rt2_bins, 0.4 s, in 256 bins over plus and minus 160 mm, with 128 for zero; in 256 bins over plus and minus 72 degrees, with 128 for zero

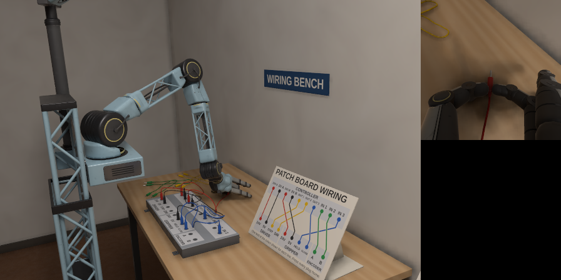R 675 176 17, 56 47 -68, 74 -66 15, 5, tips 0 -16 158, 30 105 172, 0 12 159, -30 112 167. Base. Camera -148 -1488 765, 39 89 -24, 91 -41 -5

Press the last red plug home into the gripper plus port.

0 128 128 153 128 128 128 255 128 124 131 128 128 128 128 135 133 128 120 133 128 128 128
